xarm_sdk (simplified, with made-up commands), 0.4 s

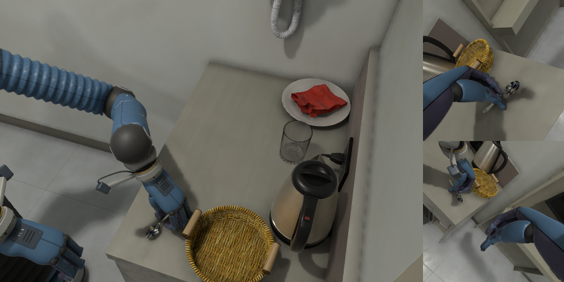R 610 33 902, -5 -1 -100, 95 29 -5, 20, tips 15 24 144, 23 59 142, 6 59 142, -11 60 137. L 691 260 776, -12 2 -99, -98 13 12, 22, tips 15 -23 144, 23 -60 142, 6 -60 142, -10 -61 137. Camera 1013 -76 1613, -31 56 -77, 88 48 -1
right.set_servo_cartesian([609.6, 33.4, 902.1, -177.0, -0.2, 107.0])
right.set_gripper_position(149)
right.move_thumb(14.7, 23.7, 144.5)
right.move_index(23.2, 59.0, 142.1)
right.move_middle(6.2, 59.2, 142.2)
right.move_ring(-10.5, 59.8, 137.3)
left.set_servo_cartesian([691.0, 260.1, 776.1, 173.2, 0.0, -97.3])
left.set_gripper_position(161)
left.move_thumb(15.1, -22.9, 144.5)
left.move_index(22.8, -59.5, 141.8)
left.move_middle(5.8, -60.3, 142.0)
left.move_ring(-10.4, -61.1, 137.3)

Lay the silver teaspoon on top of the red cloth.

right.set_servo_cartesian([609.8, 33.3, 902.0, -177.0, -0.2, 107.0])
right.set_gripper_position(151)
right.move_thumb(14.8, 23.5, 144.7)
right.move_index(23.2, 59.2, 142.1)
right.move_middle(6.2, 59.2, 142.4)
right.move_ring(-10.5, 60.0, 137.4)
left.set_servo_cartesian([690.9, 260.1, 775.7, 173.1, 0.0, -97.3])
left.set_gripper_position(79)
left.move_thumb(15.1, -27.9, 144.5)
left.move_index(22.8, -53.6, 142.2)
left.move_middle(5.8, -53.4, 142.1)
left.move_ring(-10.4, -54.2, 137.4)
